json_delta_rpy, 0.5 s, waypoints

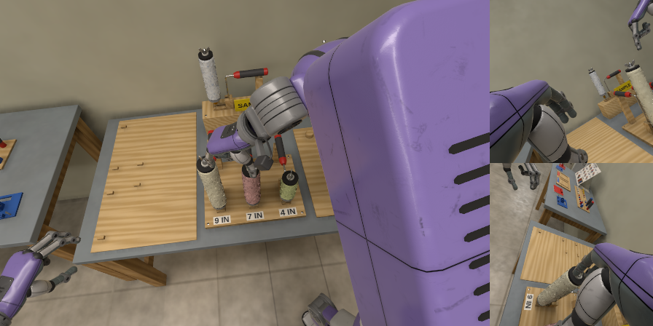R 448 -40 379, -4 -5 -100, 86 51 -6, 57, tips 16 -2 125, 15 97 125, 6 43 74, -10 41 65. L 550 335 313, 27 -53 -80, -57 58 -58, 51, tips 15 -14 124, 24 -80 125, 6 -79 125, -10 -40 66. Base. Camera 182 115 861, 44 -32 -84, -66 -75 -6

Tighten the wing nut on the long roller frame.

{"right": {"position": {"x": -39.3, "y": -9.2, "z": 6.3}, "rotation": {"roll": 2.9, "pitch": -2.0, "yaw": -20.6}, "grip": 0.61, "thumb": {"thumb_x": -0.8, "thumb_y": -1.0, "thumb_z": -0.4}, "index": {"index_x": 0.0, "index_y": -0.1, "index_z": 0.0}, "middle": {"middle_x": 0.0, "middle_y": 0.0, "middle_z": 0.1}, "ring": {"ring_x": 0.0, "ring_y": 0.0, "ring_z": 0.1}}, "left": {"position": {"x": 0.0, "y": -0.2, "z": -1.2}, "rotation": {"roll": 0.0, "pitch": 0.1, "yaw": 0.0}, "thumb": {"thumb_x": 0.0, "thumb_y": -0.1, "thumb_z": 0.0}, "ring": {"ring_x": 0.0, "ring_y": 0.0, "ring_z": 0.1}}, "base": {"forward": 0.0, "left": -0.1, "turn_left": 0.0}}
